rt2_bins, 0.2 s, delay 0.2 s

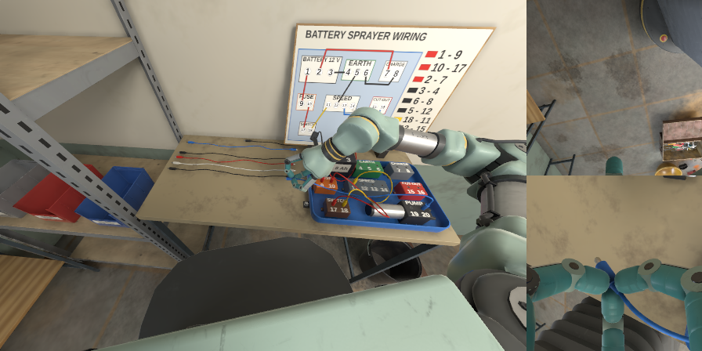R 423 -164 97, 20 47 -86, -56 -66 -49, 6, tips 0 -13 131, 9 4 133, -9 4 133. L 220 383 326, 0 0 -100, 0 -100 0, 142, tips 0 82 147, 71 -41 147, -71 -41 147. Base. Head -10 50. Camera 100 -12 530, 63 -11 -77, -17 -99 0

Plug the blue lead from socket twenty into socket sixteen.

0 121 87 137 130 158 87 255 128 128 128 128 128 128 128 128 128 128 128 128 128 128 128 0 128 128 128 128 128 128 128 128 128 128 128 128 128 128
